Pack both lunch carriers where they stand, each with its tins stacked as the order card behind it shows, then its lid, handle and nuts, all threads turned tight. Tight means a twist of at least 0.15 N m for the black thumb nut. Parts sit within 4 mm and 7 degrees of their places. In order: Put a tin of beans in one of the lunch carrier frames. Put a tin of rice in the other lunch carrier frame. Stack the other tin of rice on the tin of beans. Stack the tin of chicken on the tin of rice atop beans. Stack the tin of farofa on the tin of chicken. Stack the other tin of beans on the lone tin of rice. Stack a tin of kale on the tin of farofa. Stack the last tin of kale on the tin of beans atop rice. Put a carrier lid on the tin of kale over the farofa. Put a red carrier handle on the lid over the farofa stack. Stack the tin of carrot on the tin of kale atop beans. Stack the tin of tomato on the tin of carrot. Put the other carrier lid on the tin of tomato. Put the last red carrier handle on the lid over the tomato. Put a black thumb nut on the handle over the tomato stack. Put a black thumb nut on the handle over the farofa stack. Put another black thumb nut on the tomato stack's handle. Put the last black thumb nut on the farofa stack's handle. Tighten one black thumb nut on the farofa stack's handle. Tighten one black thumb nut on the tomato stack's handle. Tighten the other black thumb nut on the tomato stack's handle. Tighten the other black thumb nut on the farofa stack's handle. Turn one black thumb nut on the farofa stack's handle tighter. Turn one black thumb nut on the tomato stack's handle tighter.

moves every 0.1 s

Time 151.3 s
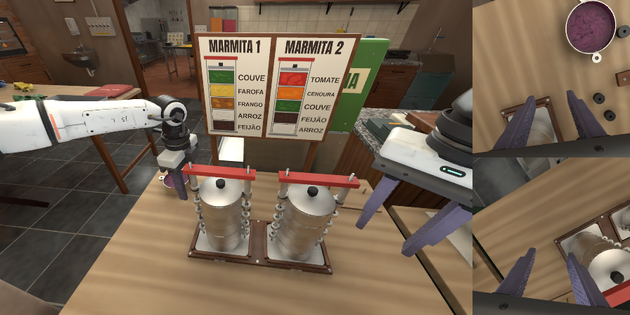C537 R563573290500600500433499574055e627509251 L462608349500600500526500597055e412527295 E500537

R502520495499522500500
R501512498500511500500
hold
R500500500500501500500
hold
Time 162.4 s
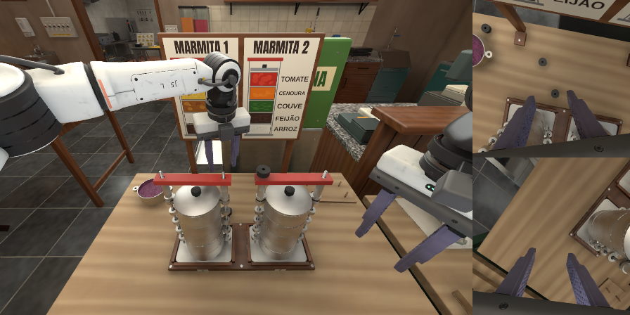C537 R563579289500600500450500586055e628510251 L489587355495599514595500530055e434520298 E500537

L487533520504519501500
L488534521504518500500
L487536521503518500500
L487539521503518500500
L487542520504518500500
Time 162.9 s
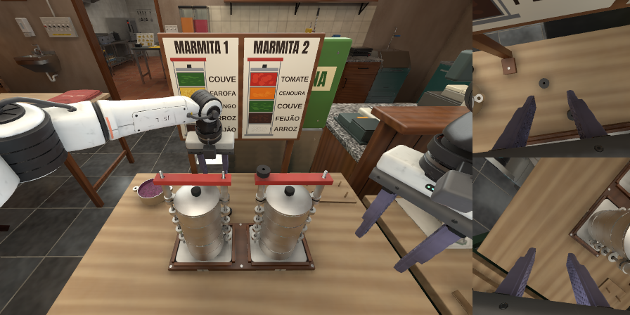C537 R563579289500600500450500586055e628510251 L482607366501598520600500495055e429532300 E500537

L489544518504517499500
L492538513503513499500
L496528507502508500500
L499514503501504500500
L500504500
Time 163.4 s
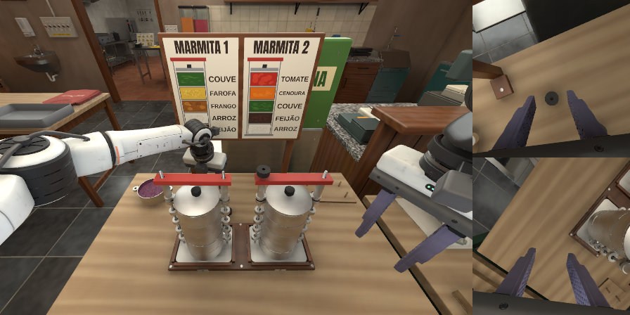C537 R563579289500600500450500586055e628510251 L478625372506597524597500475055e427542299 E500537

L500500500
hold
L500501500
L500509500
L500517500
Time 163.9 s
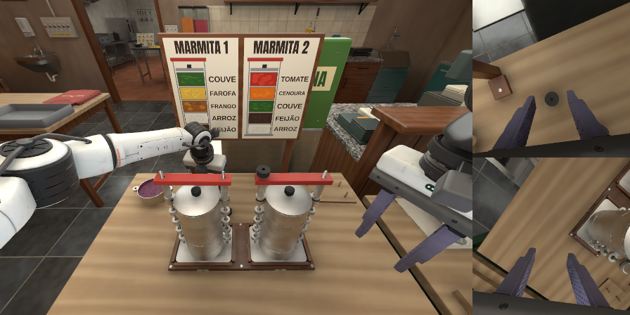C537 R563579289500600500450500586055e628510251 L478627372506597524597500475055e427543300 E500537

L500520500
L500518500500500500465
L500511500
hold
hold
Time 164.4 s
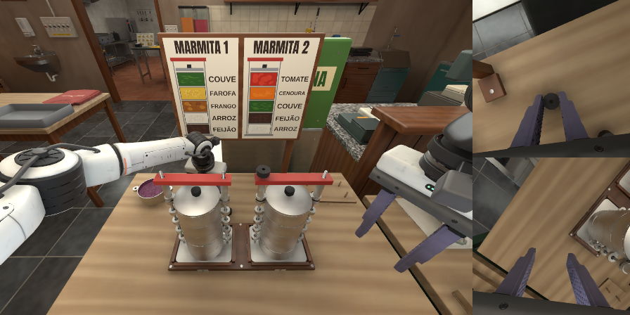C537 R563579289500600500450500586055e628510251 L478634372507597524597500475026e429547299 E500537

hold
hold
L500500500
L500500500500500500490
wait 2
L500491500
L500480499500501500500
L501466496500502500500
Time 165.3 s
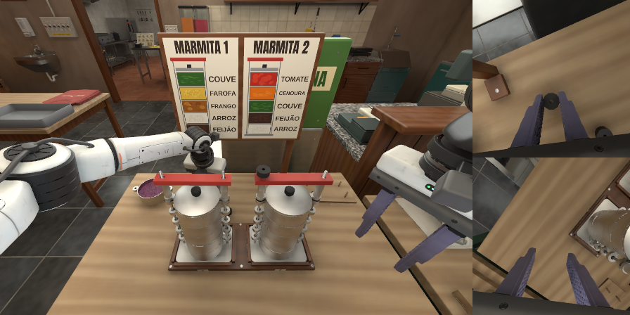C537 R563579289500600500450500586055e628510251 L478628371507597524596500474026e427545299 E500537

L504456491500504500500
L505450487500505500500
L506450483499505500500
L506450481499506500500
L507451480499506500500e491470494
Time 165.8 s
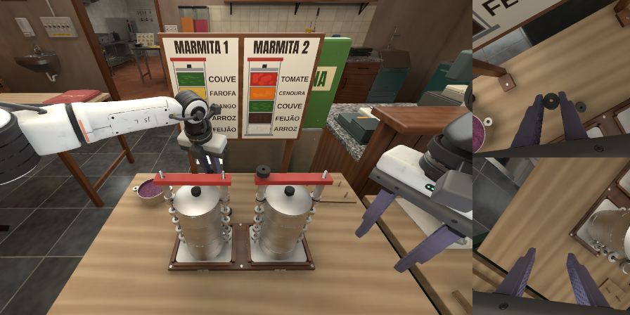C537 R563579289500600500450500586055e628510251 L481600363509597524593500464026e420531298 E500537

L508452478499506500500
L508452477499507500500
L508453476500507500500
L508454475500507500500
L509455473499507500500
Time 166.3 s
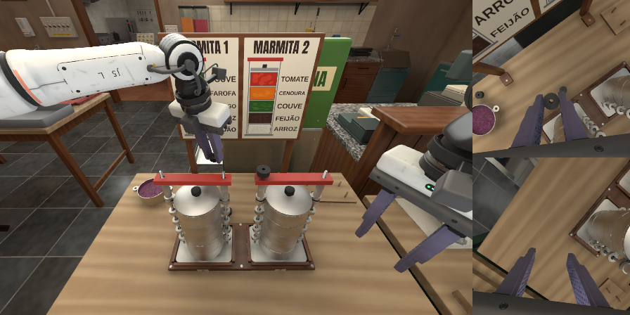C537 R563579289500600500450500586055e628510251 L486574350512597522588500453025e416516293 E500537

L510456471499507501500
L511458468500506501500
L512462464500506500500
L513471460499505500500
L513480459499504500500e499484492
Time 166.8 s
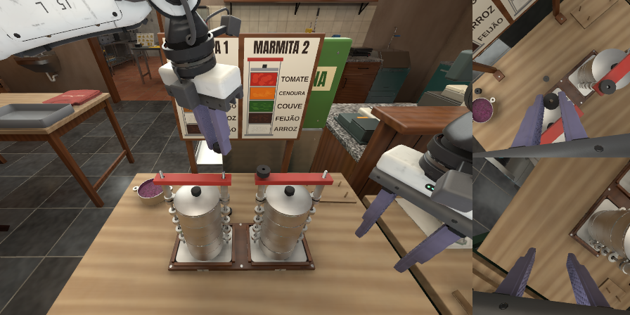C537 R563579289500600500450500586055e628510251 L492555330514597521582501443025e415506289 E500537

L512493465499504500500e499489494
L509502473
L505504485
hold
hold
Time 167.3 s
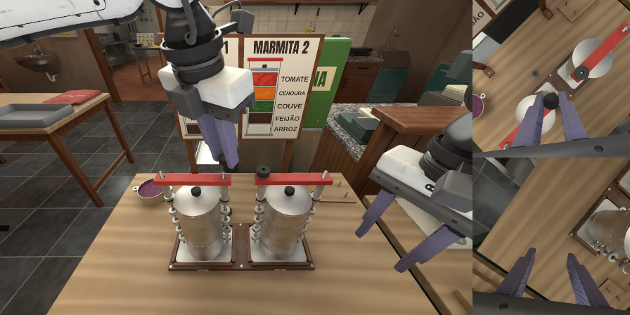C537 R563579289500600500450500586055e628510251 L495554321514597520581500441025e415503287 E500537

hold
hold
hold
L499502499
L497503497
L497503497
